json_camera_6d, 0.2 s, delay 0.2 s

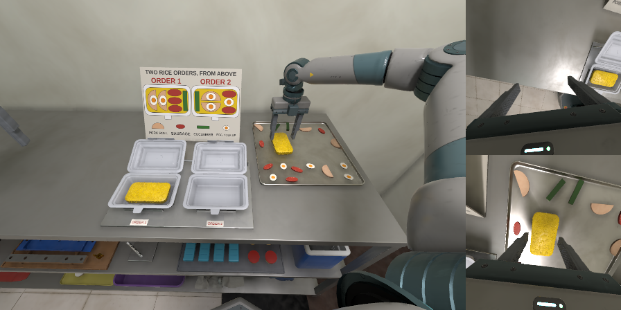R 207 -80 766, 0 72 69, 100 -4 4, 79. L -596 -22 446, 0 72 69, 95 -22 24, 128. Base. Head -19 44. Camera 1347, 0 -72 -69
{"right": {"position": [0.207, -0.080, 0.766], "rotation": [-0.057, -0.690, 0.722, 0.998, -0.036, 0.044], "gripper": 0.079}, "left": {"position": [-0.596, -0.022, 0.446], "rotation": [-0.325, -0.654, 0.683, 0.946, -0.224, 0.236], "gripper": 0.128}, "base": [0.000, 0.000, 0.000], "head": [-0.330, 0.762]}

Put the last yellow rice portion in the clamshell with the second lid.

{"right": {"position": [0.207, -0.065, 0.779], "rotation": [-0.065, -0.695, 0.716, 0.998, -0.043, 0.049], "gripper": 0.083}, "left": {"position": [-0.596, -0.022, 0.446], "rotation": [-0.325, -0.655, 0.682, 0.946, -0.224, 0.236], "gripper": 0.128}, "base": [0.000, 0.000, 0.001], "head": [-0.329, 0.762]}
